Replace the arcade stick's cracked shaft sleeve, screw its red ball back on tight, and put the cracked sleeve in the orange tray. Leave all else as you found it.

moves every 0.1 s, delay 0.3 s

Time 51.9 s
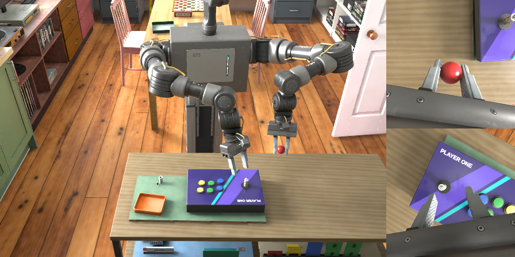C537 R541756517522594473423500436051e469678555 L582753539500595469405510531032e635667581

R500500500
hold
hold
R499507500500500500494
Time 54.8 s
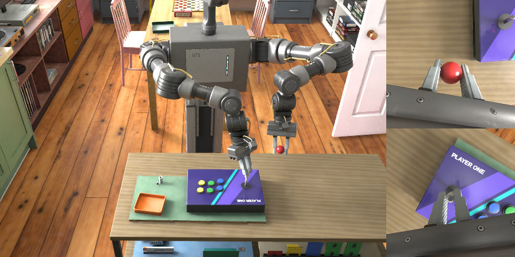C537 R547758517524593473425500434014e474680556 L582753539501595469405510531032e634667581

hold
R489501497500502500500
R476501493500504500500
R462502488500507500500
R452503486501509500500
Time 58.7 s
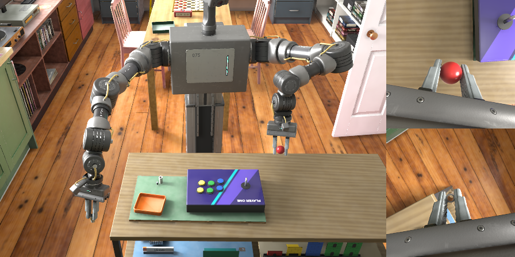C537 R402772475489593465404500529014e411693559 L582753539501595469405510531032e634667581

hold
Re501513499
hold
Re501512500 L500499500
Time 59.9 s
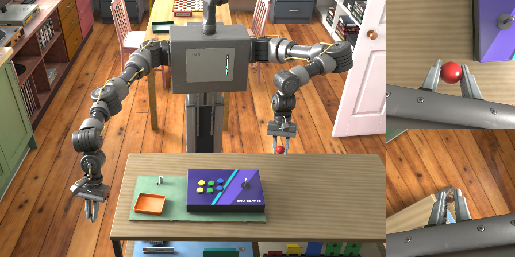C537 R403771475489593465404500529014e411704559 L582753539500595469405510531032e634667581

Re499517503
Re498522505
Re498527506
Re499528506
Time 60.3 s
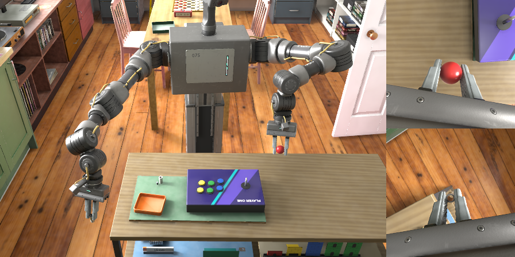C537 R402772475489593466404500529014e410706560 L581753539501595469405511531033e634666581

R499502500e502521504
R508501493500501500500e509508498
R518501485
R528502477500500500500
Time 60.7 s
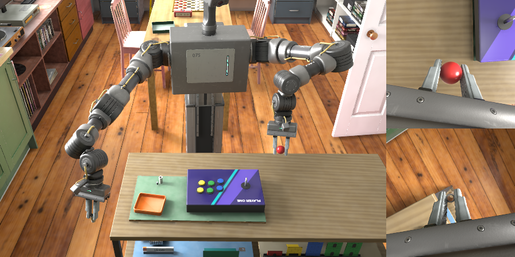C537 R403772475489593466404500529014e410713562 L582753539500595469405510531033e634666581

R531502473
R529501475e536483486
R523500478e531492491
R520501480e528500495
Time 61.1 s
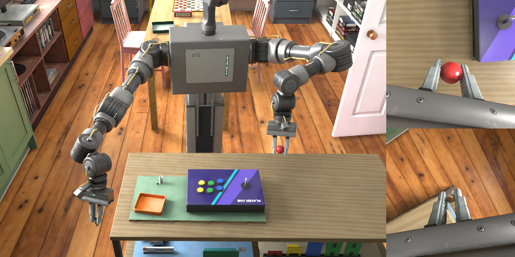C537 R410773468490594466404500530014e421710557 L582753539501595469405511531033e634666581

R518501482499500501500e531506497
R513504490e525512497
Re517509498
R500502500
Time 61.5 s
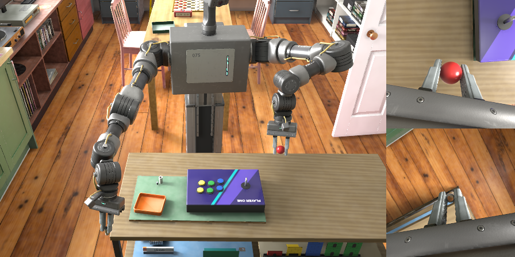C537 R419773461490594466404501529014e430707554 L582753539501595469405511531033e634666581

hold
hold
hold
hold
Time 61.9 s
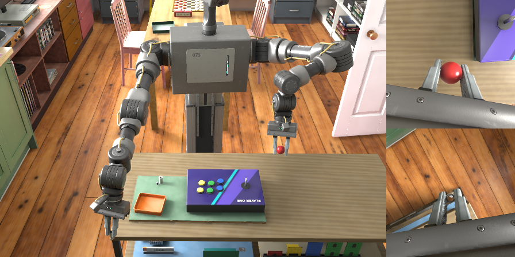C537 R422774458489593466404500529014e438711553 L582753539500595469405510531033e634666581

R503499499499497498500e491515505
R504498502498493497500e483531510
R505498507497489496500e478536513
R506497509496486494500e480529513
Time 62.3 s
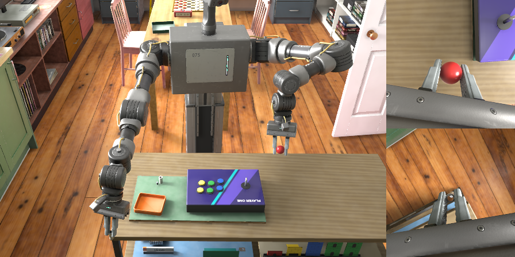C537 R422774458489593466404500529014e437713554 L582753539500595469405510531033e634666581

R508497509495484493500e483520510
R509496509494482493500e483512508
R510495509494481493500e485506506
R509496510495482493500e487503504
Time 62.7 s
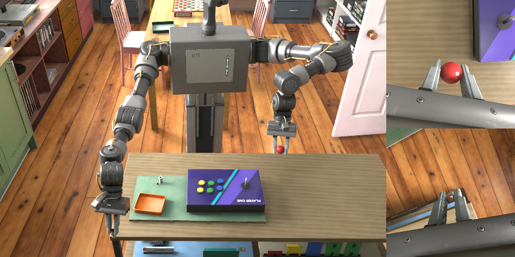C537 R424773460498592461402505517014e431723557 L582753539501595469405510531033e634666581

R510496510495482493500
R510496510495482493500
R510496510495482493500e492498502
R510496510495482493500e493496501
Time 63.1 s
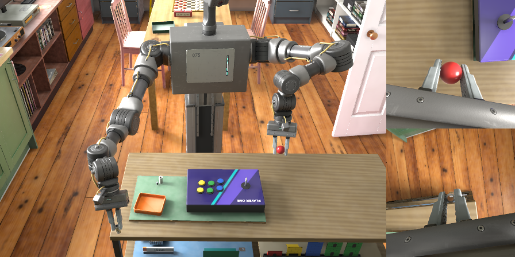C537 R428772463516588456401514492014e425727560 L582753539500595469405510531033e634666581

R510497511494482494500e491493499
R510496511495483494500e489490501
R511497515497489497500e496502502
R513497519500496500500e506516505
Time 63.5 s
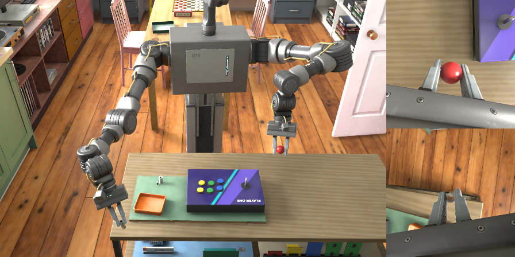C537 R432770468537582456409522464014e421726561 L582753539501595469405510531033e634666581

R513500521502503503500
R513499519503506504500e530527504
R512498516502508506500e554528501
R512501520504511507500e577526502
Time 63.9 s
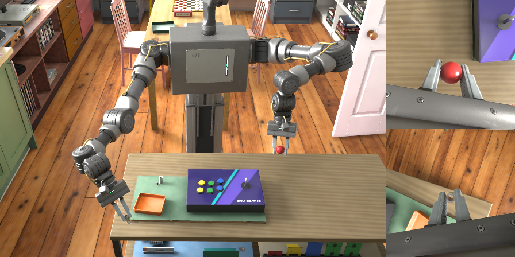C537 R437769474545579458415523452014e422731563 L582753539501595469405511531033e634666581

R513506529507514508500e584522506
R517508536508516509500e579521514
R518506538508517510500e564524521
R517503536507516510500e547526525
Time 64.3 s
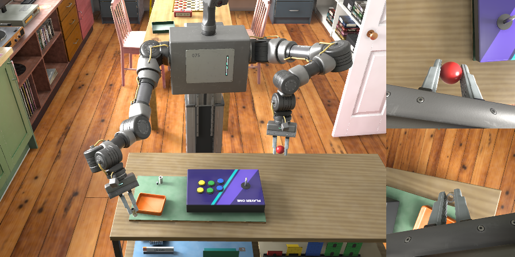C537 R441768480535583456410518461014e439739563 L582753539501595469405511531033e634666581

R515503533507515509500e529530528
R513503528506513508500e513533529
R511502521504509506500e499529525
R508501514502506504500e494521518
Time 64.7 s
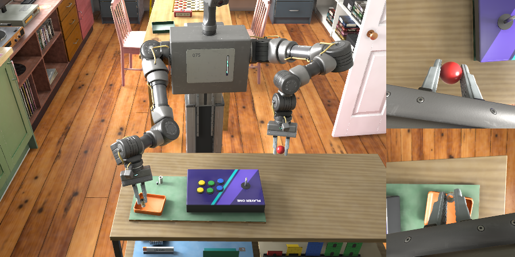C537 R448771495513591460401508486014e468751573 L582753539500595469405510531033e634666581

R505500507e496510509
hold
hold
hold
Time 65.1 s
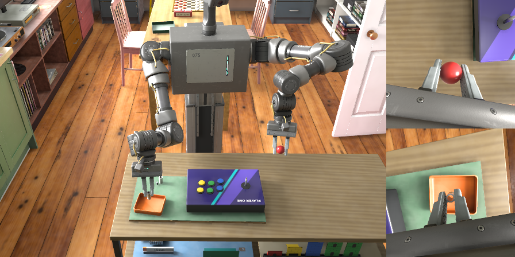C537 R452772503501593464400500498014e468760581 L582753539500595469405510531033e634666581

R500509500
R499518500
R499523501
R499521500
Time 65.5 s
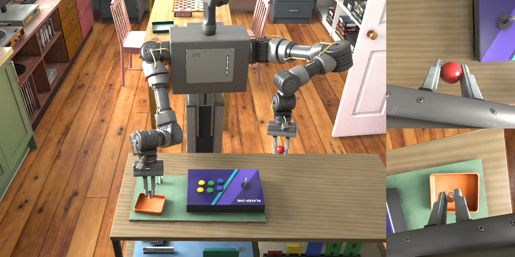C537 R453773503501593464400500498014e468760581 L582753539500595469405510531033e634666581

R500517500
R500512500500500500518
R501506500
R500502500
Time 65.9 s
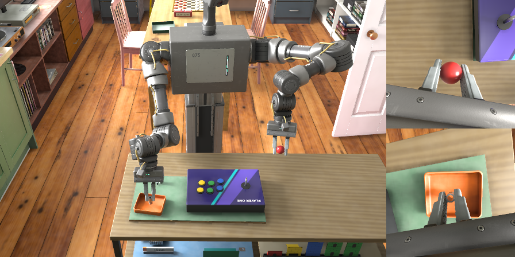C537 R452780503501593464400500498014e464763584 L582753539501595469405510531033e634666581

hold
R499498501
R500491500
R500483500500500500505
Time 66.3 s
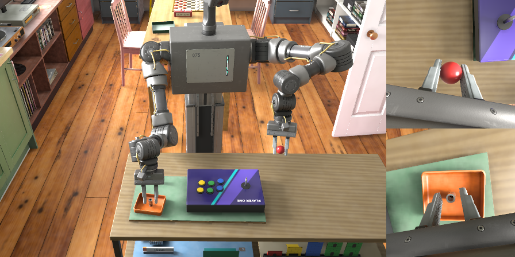C537 R452783503501593464400500498032e463765585 L582753539501595469405510531033e634666581

R500476499497500500500
R500473499494500500509
R500474498490500500500
R500478498489500500504
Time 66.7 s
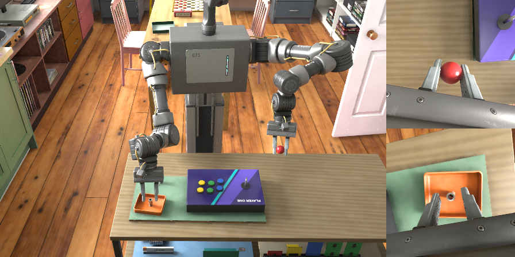C537 R452778503501593463400500498037e464763584 L582753539501595469405511531033e634666581

R499484498490500500500
R500489498492500499500
R500494499
hold
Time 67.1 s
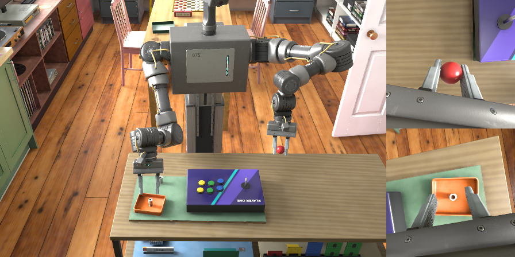C537 R452768502501587450400500498050e469763584 L582753539501595469405510531033e634666581

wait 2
R500499499
R500494496498501501500
R500486491495501503500
R500477485491502504500
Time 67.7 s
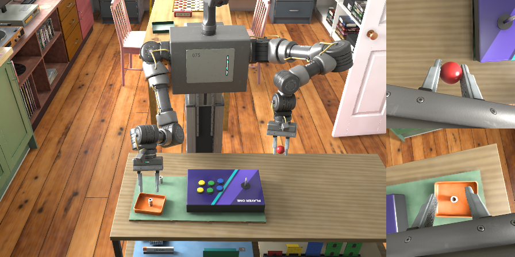C537 R452767502502585447400501498050e469763584 L582753539501595469405510531033e634666581

R501468480488502505500
R505462477485502506500
R510461477484500507500e466492486
R514465480484499506500e463490486
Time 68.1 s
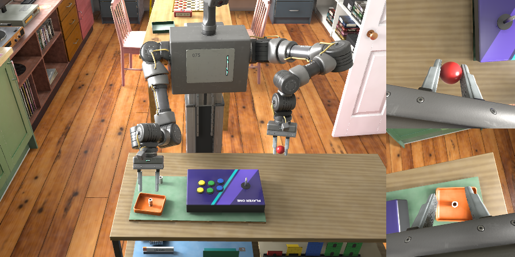C537 R452760497497580440400497500050e463762582 L582753539500595469405510531033e634666581

R518471484485497505500e460488487
R520481489487496505500e456487489
R520494494491494504500e455487491
R516507499494494504500e456486494
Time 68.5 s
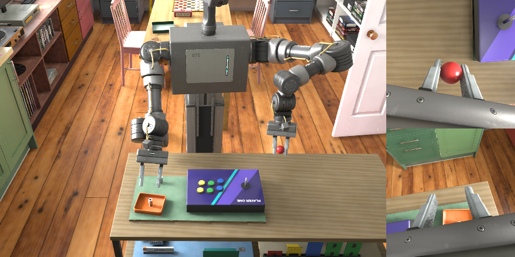C537 R456747489490567426401488503050e452760578 L582753539501595469405510531033e634666581

R511518503498494503500e458486495
R504526506500495503500e462485499
R499529508503497502500e467487500
R494528509504498502500e473489501
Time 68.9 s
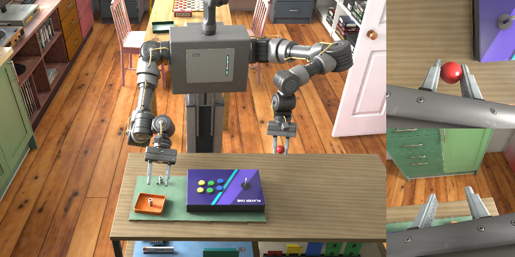C537 R464744487491555417402481498050e430753574 L582753539500595469405510531033e634666581

R493524509504499501500e479491501
R494518507503499501500e486494501
R497509503e493496501
R499503501501500500500e499499500
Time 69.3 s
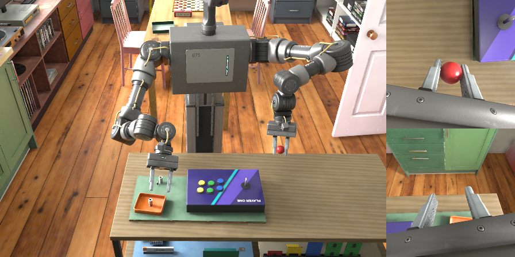C537 R463755490492557418403478493050e418748574 L582753539501595469405510531033e634666581

hold
R500500500
hold
hold
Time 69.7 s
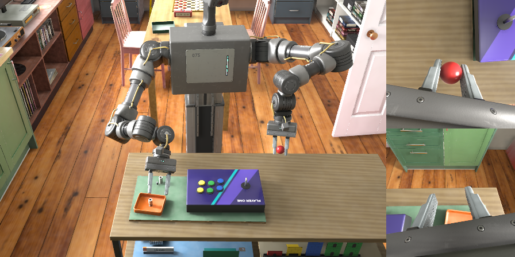C537 R462759491492559420403477493050e416747575 L582753539501595469405510531033e634666581

R502499500500499500500
R508496501499498499500e500496497
R517492502499496497500e499490493
R526489503499493495500e497483490
R534488506499491494500e496477487
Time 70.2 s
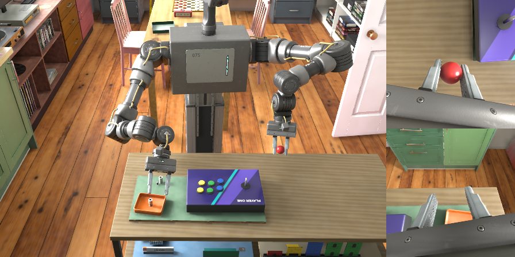C537 R462759491493559420403477492050e416747574 L582753539501595469405510531033e634666581

R538490511500490493500e494472485
R537492516503489493500e493467484
R534497521506489493500e492462484
R528504527510489494500e491459486
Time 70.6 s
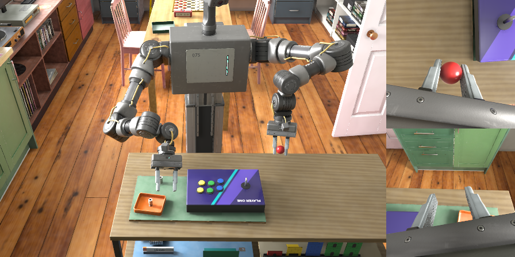C537 R471755492503558419403483484050e415741571 L582753539501595469405510531033e634666581

R519512532513491496500e489455488
R507518535516494498500e488453490
R494522538519498500500e488452492
R481525539521502502500e488454495
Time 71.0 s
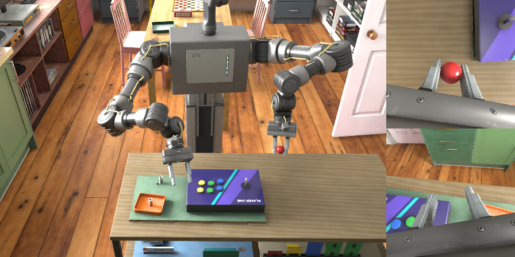C537 R486754502522564426405495468050e411722564 L582753539501595469405510531033e634666581

R470524539521505504500e489458499
R463522537520508505500e487460501
R459519535519510505500e488463504
R459515531517512506500e490467504 Le500501500
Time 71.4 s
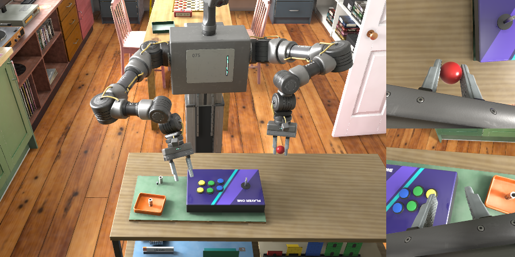C537 R483763516522580444406503467050e407705562 L582753539501595469405510531033e634666581

R463511527514511506500e492474504 Le500499500
R470507522511509505500e495480503
R478505516508507504500e496485503
R488502508504504502500
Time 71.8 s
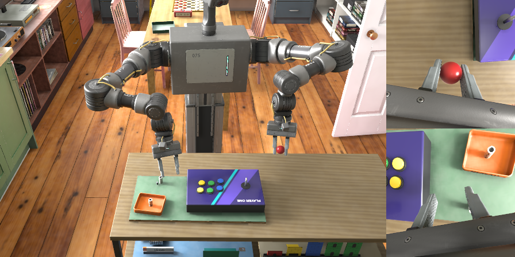C537 R469770528512591460402503479050e403694563 L582753539501595469405510531033e634666581

R495501503
hold
hold
R501508501501500500495e504499498
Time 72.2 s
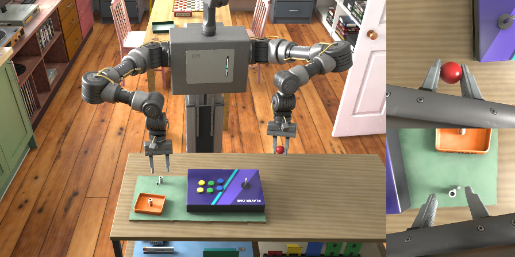C537 R460772535503595470401500489050e401688564 L582753539501595469405510531033e634666581

R501515501500500500488e506499497
R501520500500500500500
R501521500500500500495
R500520501
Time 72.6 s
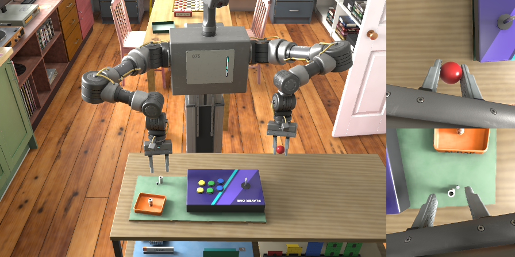C537 R460774535503596471401500490046e402688564 L582753539501595469405510531033e634666581

R500517501
R500510500
hold
hold
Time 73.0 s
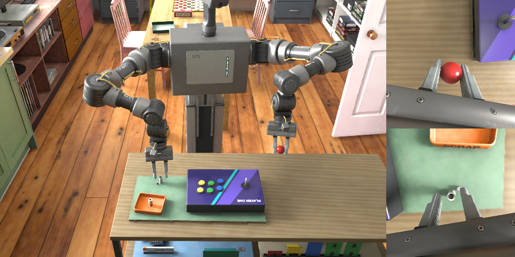C537 R460782535503596471401500490034e403693563 L582753539501595469405510531033e634666581

R500499500500500500477
hold
hold
hold
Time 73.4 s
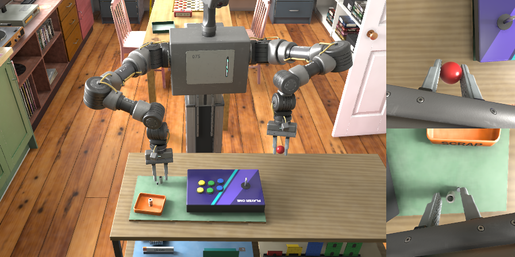C537 R460784535503596471401500489034e403694563 L582753539501595469405510531033e634666581

R500498500
R500492500500500500496
R500483501
R500474501
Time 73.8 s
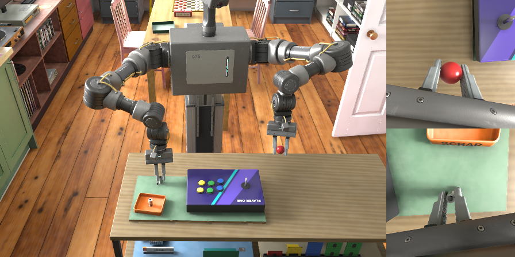C537 R460783535503596471401500489014e403694563 L582753539501595469405510531033e634666581

R500470501e500472502
R500473500e503468502
R500480500e503475502
R501489500
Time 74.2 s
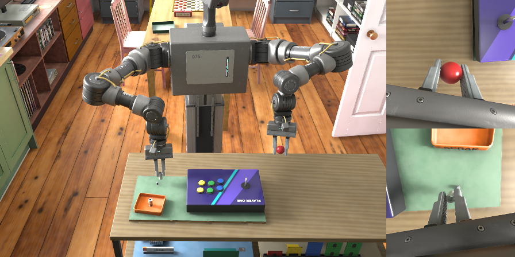C537 R460774535503596471401500489014e402687564 L582753539501595469405510531033e634666581

hold
R500500500
hold
hold
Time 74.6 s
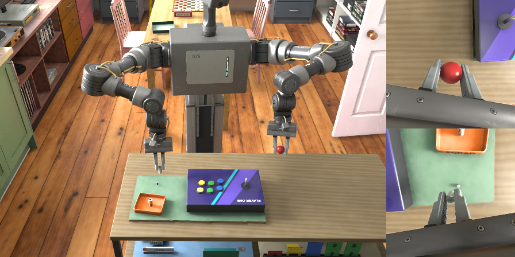C537 R460769535503596471401500489014e403680564 L582753539500595469405510531033e634666581

R510495498499498500500
R521489496499496500500
R536483493499492500500
R546482491499490499500
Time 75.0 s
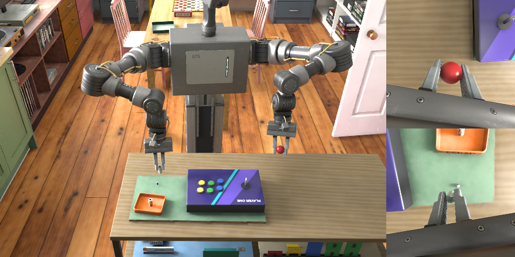C537 R461769535503596471401500489014e403680564 L582753539501595469405510531033e634666581

R554484489499488499500
R558487488499487499500e545490487
R559490488499487499500
R560491488498486499500
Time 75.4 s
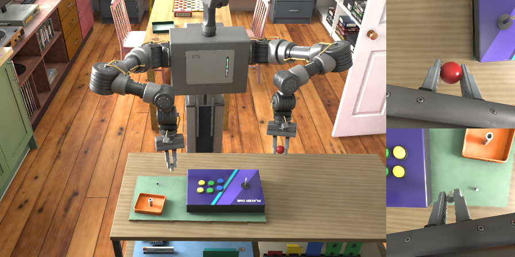C537 R475763532507595470402500478014e412677560 L582753539501595469405511531033e634666581

R559493489498486499500
R559493489498487499500
R559493489498487499500
R559493488498486499500
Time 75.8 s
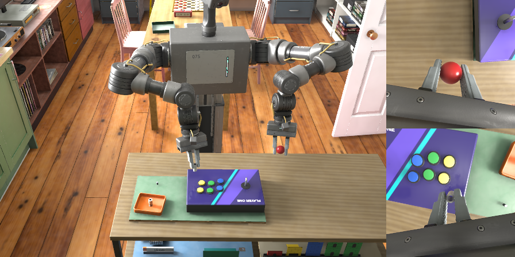C537 R502759526514595471409500458014e435674554 L582753539501595469405511531033e634666581

R558494489498486499500e547497502
R557494489498487499500
R551498490499490499500
R543504491499494499500
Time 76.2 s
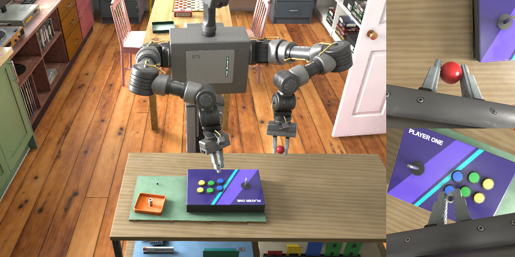C537 R525756522520594472419500442014e454674553 L582753539501595469405511531033e634666581

R533507493
R524508495
R513505497
hold
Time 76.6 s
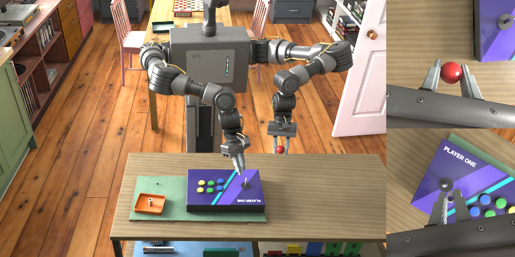C537 R542756518523594473425500434014e468675555 L582753539501595469405510531033e634666581

hold
hold
hold
R499502500502500502500
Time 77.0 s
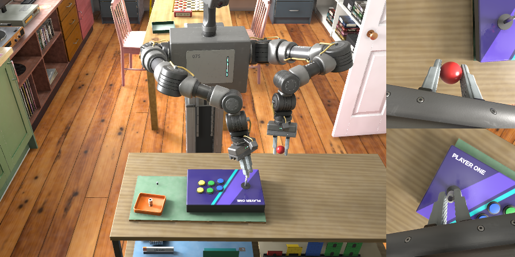C537 R547758517524593473425500434014e475678556 L582753539500595469405510531033e634666581

R499504500504500503500
R500508501503500503500
R500510501
R499512500
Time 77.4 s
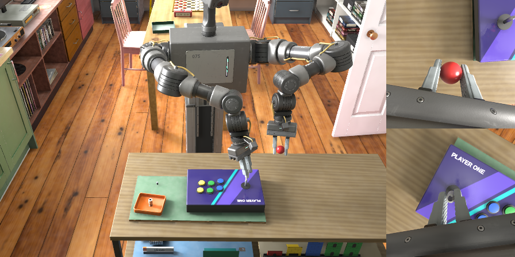C537 R547759517522594475425500434014e476678557 L582753539501595469405510531033e634666581

R499513500
R500516501
R500518500
R500517500
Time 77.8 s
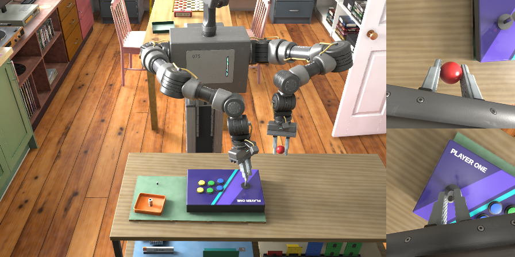C537 R547764517521595476425500434014e478681557 L582753539501595469405510531032e634666581

R500514500
R500508500
hold
hold
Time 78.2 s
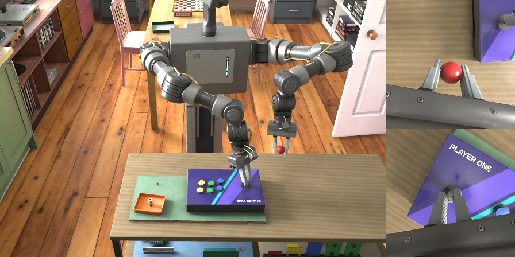C537 R547770517520595476425500434014e479685556 L582753539500595469405510531032e634666581

hold
R500501501500500500522
hold
hold
hold
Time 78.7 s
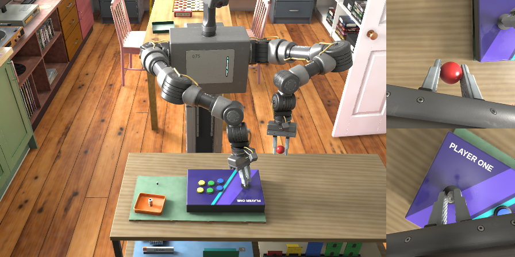C537 R547771517521595476425500434014e479686556 L582753539501595469405510531032e634666581

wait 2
R499498500
R499489500
R497477501500500500503
R488466502500502500500
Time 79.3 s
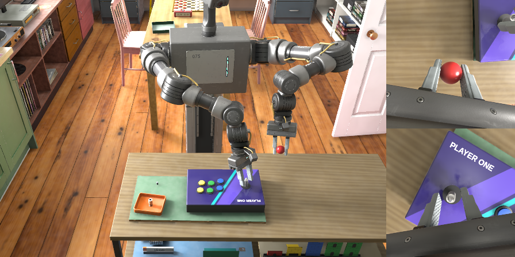C537 R547771517521595476425500434036e479686556 L582753539501595469405510531032e634666581

R475463501500504499507
R459472499499508499500
R446484498499510499512 L497500499
R440491498498511499500 L491501495502498500500
